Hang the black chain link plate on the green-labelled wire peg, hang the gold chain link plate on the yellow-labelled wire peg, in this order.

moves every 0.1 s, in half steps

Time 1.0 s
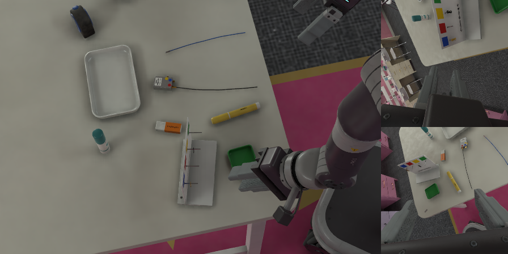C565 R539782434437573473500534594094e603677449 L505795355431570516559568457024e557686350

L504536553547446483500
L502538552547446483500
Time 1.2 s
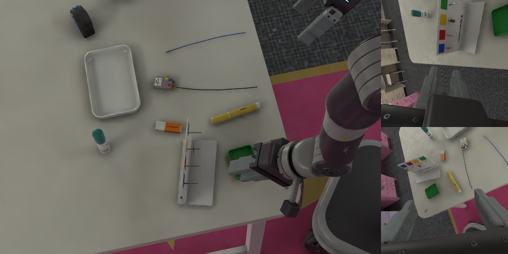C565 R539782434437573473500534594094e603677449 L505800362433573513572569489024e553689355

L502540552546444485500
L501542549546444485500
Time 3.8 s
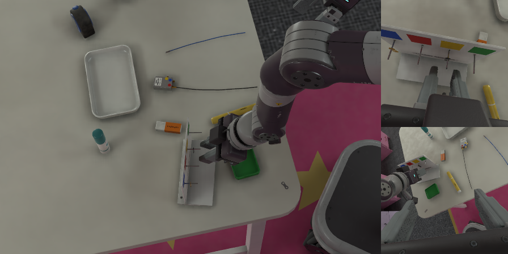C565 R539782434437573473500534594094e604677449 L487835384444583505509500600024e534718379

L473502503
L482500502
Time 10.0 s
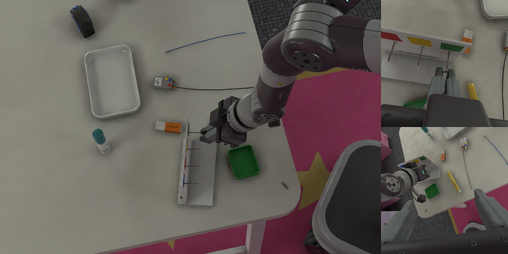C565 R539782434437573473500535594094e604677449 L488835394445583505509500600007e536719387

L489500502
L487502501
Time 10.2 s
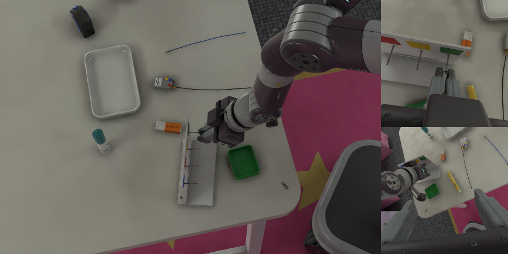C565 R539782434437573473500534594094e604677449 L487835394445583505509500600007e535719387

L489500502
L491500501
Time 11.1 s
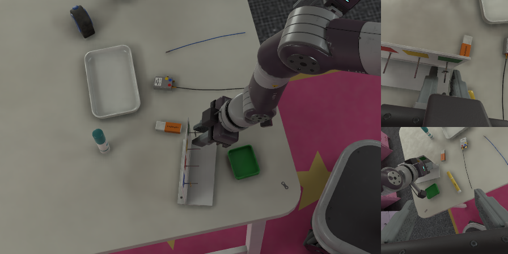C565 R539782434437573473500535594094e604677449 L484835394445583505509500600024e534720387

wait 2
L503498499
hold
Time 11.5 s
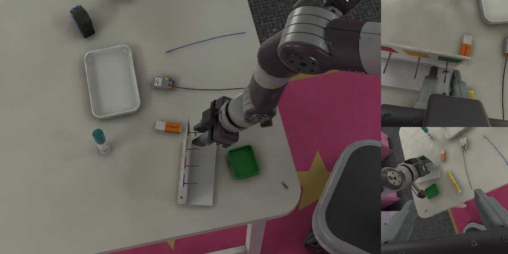C565 R539782434437573473500535594094e604677449 L484835394445583505509500600024e534720387

hold
hold
L511496500
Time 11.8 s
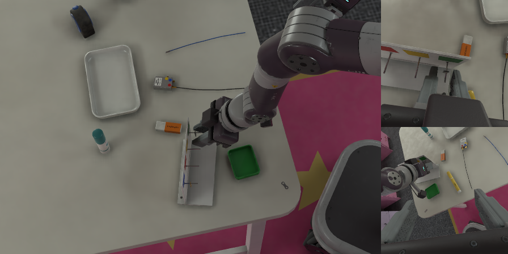C565 R539782434437573473500535594094e604677449 L484835394445583505509500600024e534720386

L522494498
L534492493
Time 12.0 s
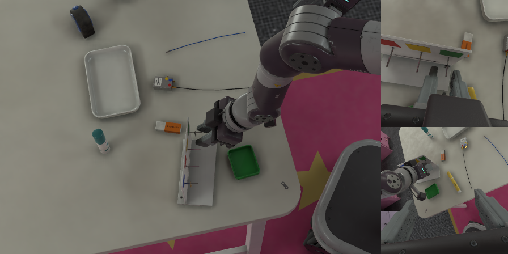C565 R539782434437573473500535594094e604677449 L487835394445583505509500600024e535719387

L541492487
L532492471
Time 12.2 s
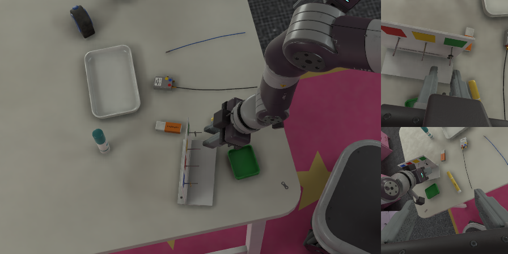C565 R539782434437573473500535594094e604677449 L490834393445583505509500600024e536718386

L515496452
L500498436
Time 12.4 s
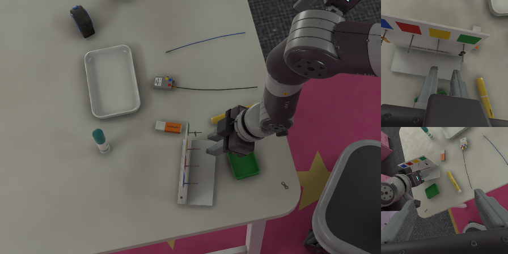C565 R539782434437573473500535594094e604677449 L492834388445583505509500600024e536717383

L495500426
L494500423
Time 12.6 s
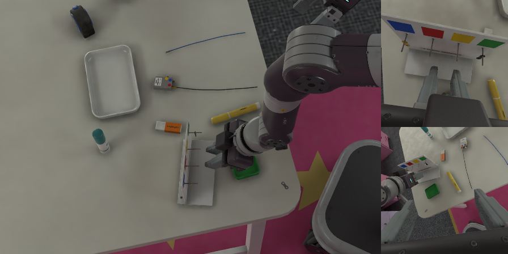C565 R539782434437573473500535594094e604677449 L491834378445583505509500600024e535717376

L495498428
L495498438
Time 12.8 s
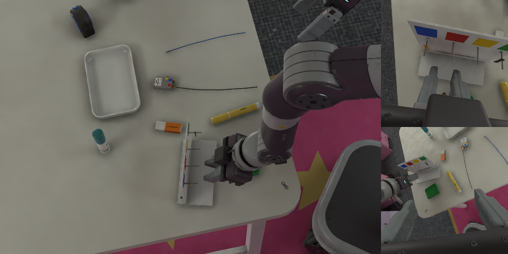C565 R539782434437573473500535594094e604677449 L491834371445583505509500600024e534717370

L493498449
L483500466
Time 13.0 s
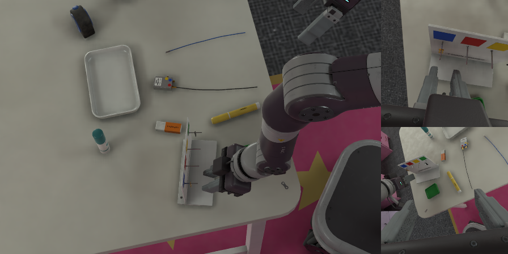C565 R539782434437573473500535594094e604677449 L490834367445583505509500600024e533717365

L473502480
L470504493
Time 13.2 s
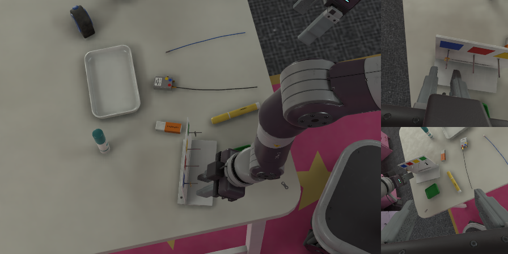C565 R539782434437573473500534594094e604677449 L486835364445583505509500600024e533718363

L474502501
L480500503
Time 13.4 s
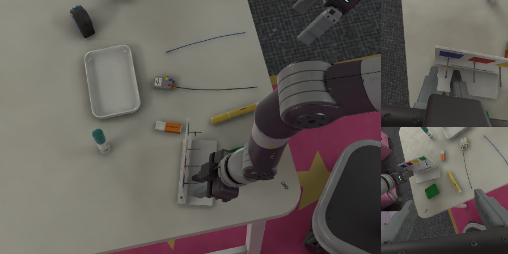C565 R539782434437573473500534594094e604677449 L484835364445583505509500600024e532719363

L487498501
L495498502
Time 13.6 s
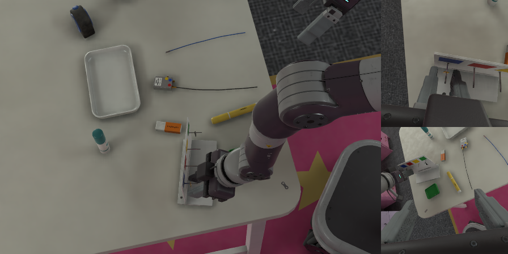C565 R539782434437573473500534594094e604677449 L482835364445583505509500600024e531720363

hold
hold
hold
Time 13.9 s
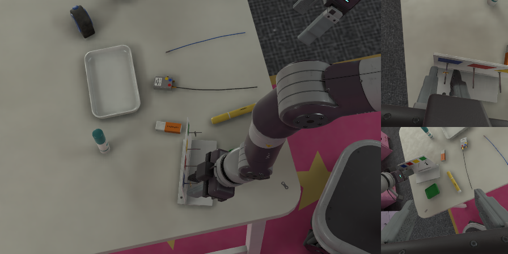C565 R539782434437573473500534594094e604677449 L482835364445583505509500600024e531720363

L504498500500500500497
L504498500500500500497
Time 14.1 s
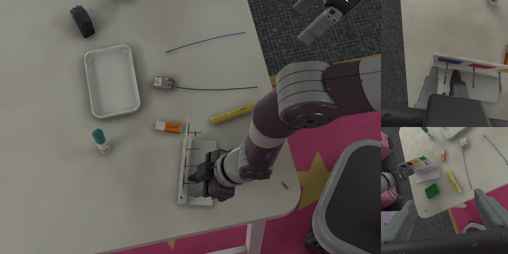C565 R539782434437573473500534594094e604677449 L482835364445583505509500600023e531720363

L504498500500500500497
hold
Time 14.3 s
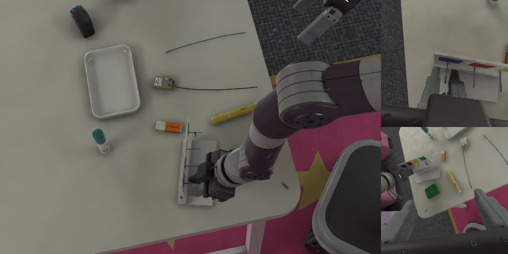C565 R539782434437573473500534594094e604677449 L482836364445583505509500600018e531720363

L502496501499500502497
hold
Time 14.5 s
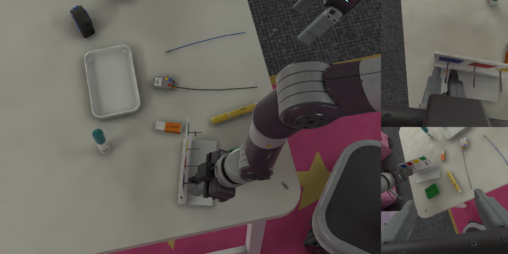C565 R539782434437573473500534594094e604677449 L482835364445583505509500600015e531720363

L502498501500500500497
hold
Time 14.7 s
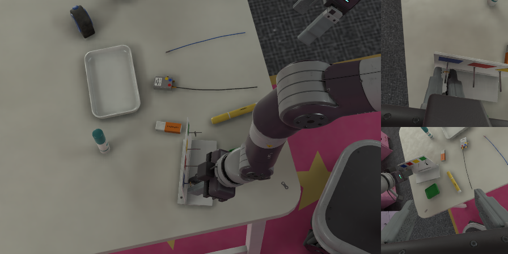C565 R539782434437573473500534594094e604677449 L482835364445583505509500600012e531720363

L502498501500500500497
hold
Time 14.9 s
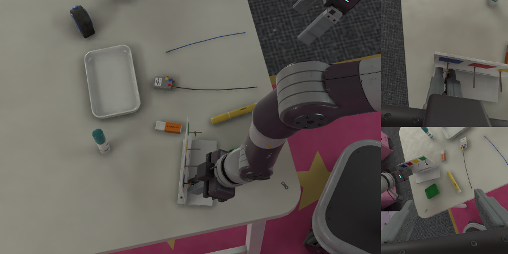C565 R539782434437573473500534594094e604677449 L482836364445583505509500600008e531720363

L504498501500500500497
hold
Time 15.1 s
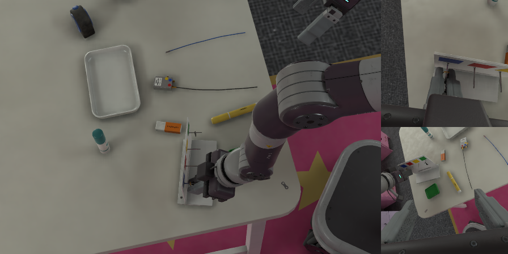C565 R539782434437573473500534594094e604677449 L482836364445583505509500600007e531720363

hold
hold
L504498501
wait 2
L508496501
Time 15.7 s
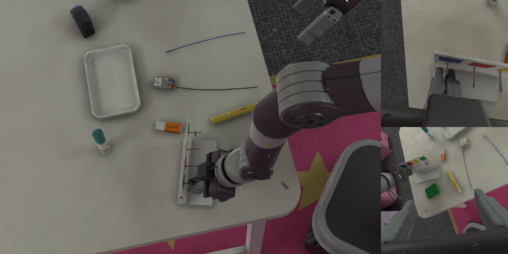C565 R539782434437573473500534594094e604677449 L482835364445583505509500600007e531720363

L515496501
L520494499
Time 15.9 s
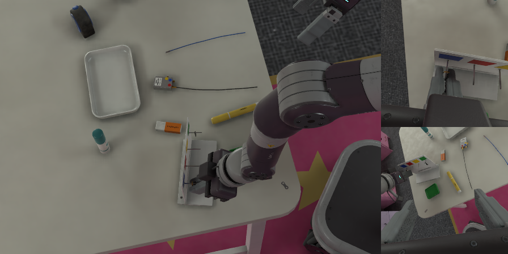C565 R539782434437573473500534594094e604677449 L483835364445583505509500600007e532719363

L522494499
L522494499
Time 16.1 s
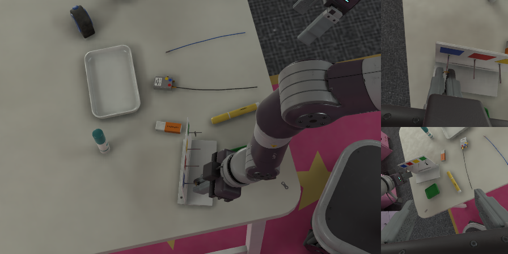C565 R539782434437573473500534594094e604677449 L485835364445583505509500600007e532719363

L521494501
L523494508
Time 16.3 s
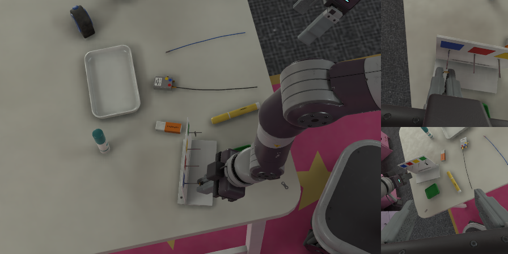C565 R539782434437573473500534594094e604677449 L487834364445583505509500600007e533718363

L522494521
L517496534
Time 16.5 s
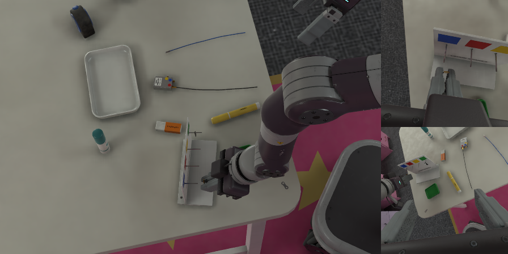C565 R539782434437573473500534594094e604677449 L490834366445583505509500600007e533717364

L512498543
L507498550
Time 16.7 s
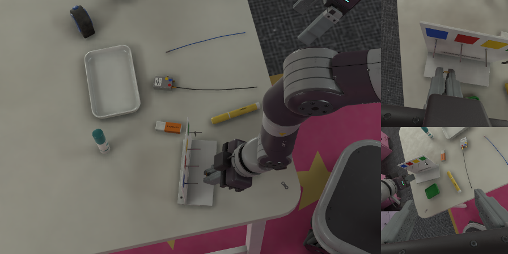C565 R539782434437573473500534594094e604677449 L491834369445583505509500600007e534717368

L505498551
L504498546
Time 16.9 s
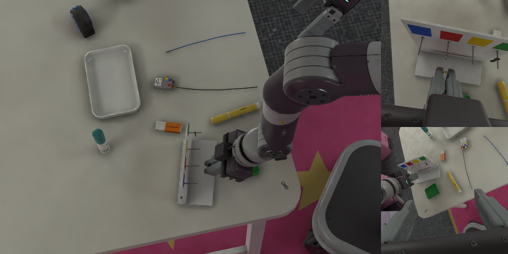C565 R539782434437573473500534594094e604677449 L491834376445583505509500600007e534717373

L504498540
L498498533
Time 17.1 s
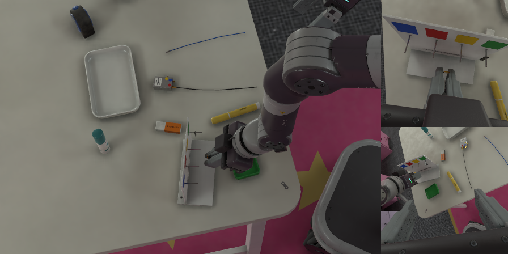C565 R539782434437573473500534594094e604677449 L491834379445583505509500600007e535717376

L494498528
L492500516
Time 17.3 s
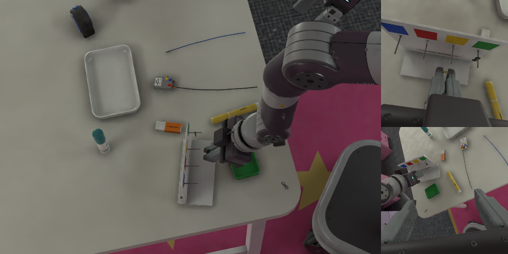C565 R539782434437573473500534594094e604677449 L490834383445583505508500600007e535718379

L491500507
hold
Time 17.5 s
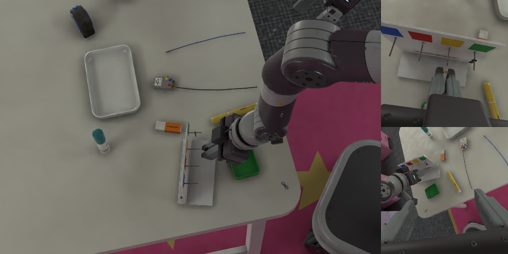C565 R539782434437573473500534594094e604677449 L489834384445583505509500600007e535718379

hold
hold
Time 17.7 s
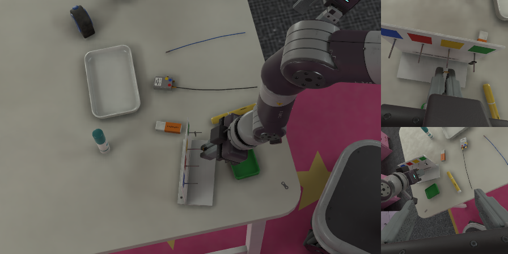C565 R539782434437573473500534594094e604677449 L489834384445583505509500600007e535718379

hold
L497498501
L494498500
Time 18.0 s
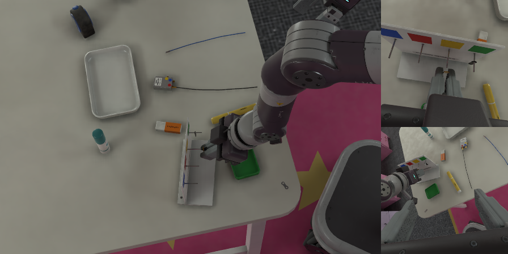C565 R539782434437573473500534594094e604677449 L489834384445583505509500600007e534718379

L494500500
L493500502
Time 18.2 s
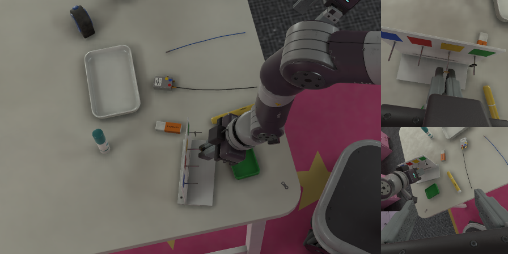C565 R539782434437573473500535594094e604677449 L488835384445583505509500600007e534718379

L489500502
L487500501
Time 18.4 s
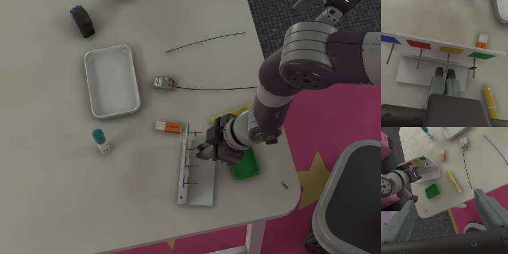C565 R539782434437573473500534594094e604677449 L487835384445583505509500600007e534719379

L489500502
L490500503
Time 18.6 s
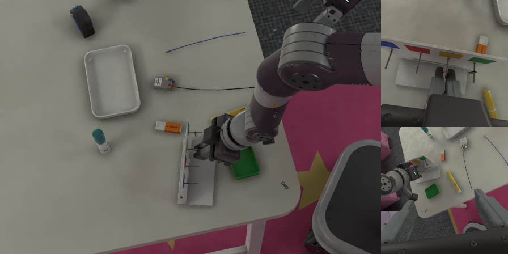C565 R539782434437573473500534594094e604677449 L485835384445583505509500600007e533719379

hold
L500498500
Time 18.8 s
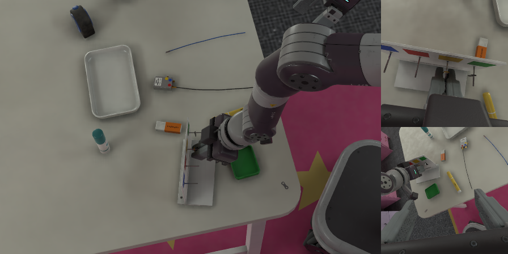C565 R539782434437573473500534594094e604677449 L484835384445583505509500600007e533720379

hold
hold
L502498501500500500523
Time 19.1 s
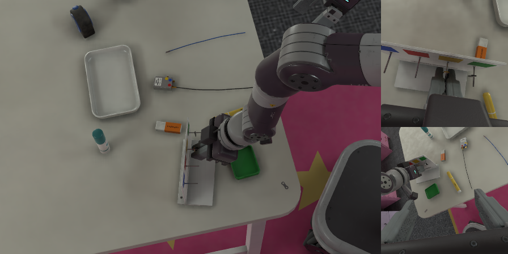C565 R539782434437573473500535594094e604677449 L484835384445583505509500600007e533720379

hold
hold
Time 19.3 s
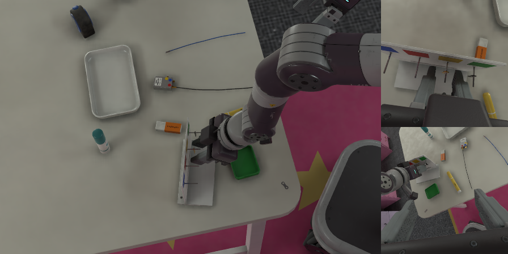C565 R539782434437573473500534594094e604677449 L484835384445583505509500600030e533720379

hold
hold
hold
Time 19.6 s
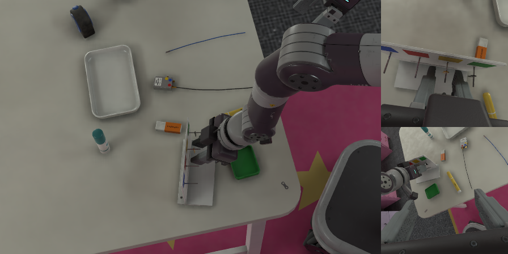C565 R539782434437573473500534594094e604677449 L484835384445583505509500600030e533720379

L515496499
L529492498
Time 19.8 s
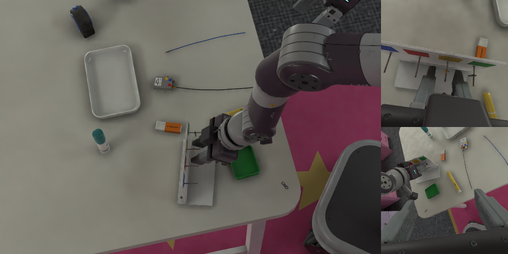C565 R539782434437573473500534594094e604677449 L485835384445583505509500600030e533719379

L544488497
L557482495
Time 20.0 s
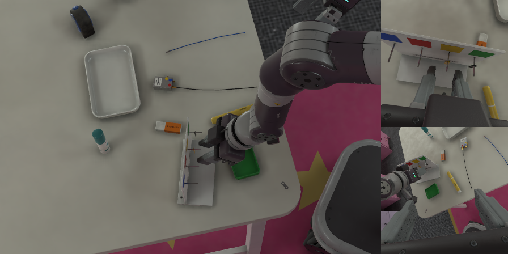C565 R539782434437573473500534594094e604677449 L489834384445583505509500600030e535718379

L564472494
L563464496
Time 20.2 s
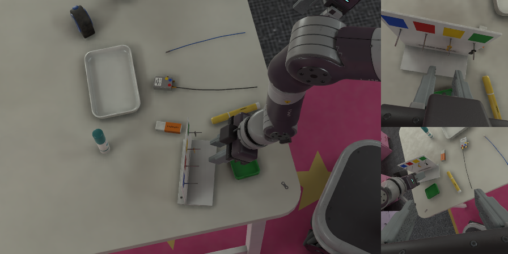C565 R539782434437573473500535594094e604677449 L495831383445583505509500600030e537714379

L553464496
L539468497
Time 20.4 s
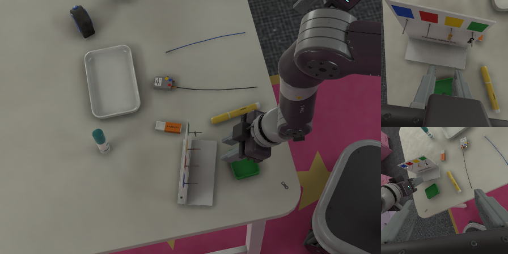C565 R539782434437573473500535594094e604677449 L501828383445583505509500600030e540710379

L526476499
L515484499
